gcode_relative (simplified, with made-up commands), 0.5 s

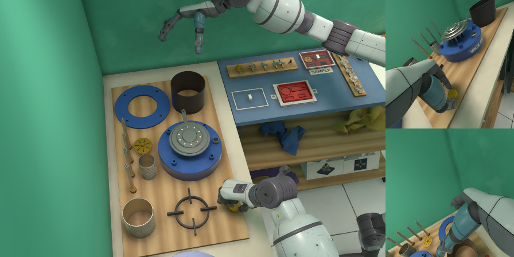R 829 -567 1107, 42 64 -65, 84 -54 1, 119, tips 21 -14 152, 30 130 154, 6 130 155. L 689 -74 844, 0 0 -100, -88 47 0, 18, tips 22 -30 153, 23 -83 155, 8 -54 93. Base. Camera 852 490 2049, -3 -59 -81, -100 7 -1

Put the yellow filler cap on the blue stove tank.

T2 G91 G1 X0.1 Y-0.2 Z-9.6 A0.0 B0.0 C0.0 S0.2
T2 M100 (thumb) 0.4 -8.7 -2.2
T2 M100 (index) 1.3 9.3 -3.0
T2 M100 (middle) 0.3 0.8 -3.3
